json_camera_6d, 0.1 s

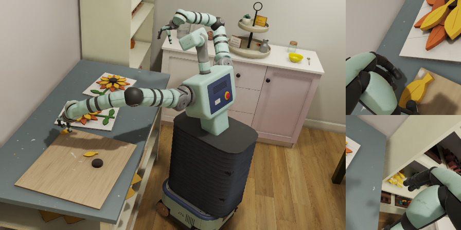R -51 -472 2258, -10 83 55, -77 -42 49, 81, tips 13 -10 103, 18 89 104, 3 90 105. L -555 75 1848, -11 82 56, 81 40 -43, 26, tips 13 -13 91, 13 -66 92, 5 -37 62. Base. Camera 1173, 10 -82 -56
{"right": {"position": [-0.051, -0.472, 2.258], "rotation": [-0.634, 0.379, -0.674, -0.767, -0.417, 0.487], "gripper": 0.081, "thumb": [0.013, -0.010, 0.103], "index": [0.018, 0.089, 0.104], "middle": [0.003, 0.090, 0.105]}, "left": {"position": [-0.555, 0.075, 1.848], "rotation": [0.578, -0.408, 0.707, 0.809, 0.404, -0.428], "gripper": 0.026, "thumb": [0.013, -0.013, 0.091], "index": [0.013, -0.066, 0.092], "middle": [0.005, -0.037, 0.062]}, "base": [0.000, 0.000, 0.000]}

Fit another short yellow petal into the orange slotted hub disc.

{"right": {"position": [-0.051, -0.472, 2.257], "rotation": [-0.634, 0.380, -0.674, -0.767, -0.418, 0.487], "gripper": 0.081, "thumb": [0.013, -0.010, 0.103], "index": [0.018, 0.089, 0.104], "middle": [0.003, 0.090, 0.105]}, "left": {"position": [-0.556, 0.080, 1.845], "rotation": [0.570, -0.413, 0.710, 0.814, 0.397, -0.423], "gripper": 0.026, "thumb": [0.013, -0.013, 0.091], "index": [0.013, -0.066, 0.092], "middle": [0.005, -0.037, 0.062]}, "base": [0.000, 0.000, 0.001]}
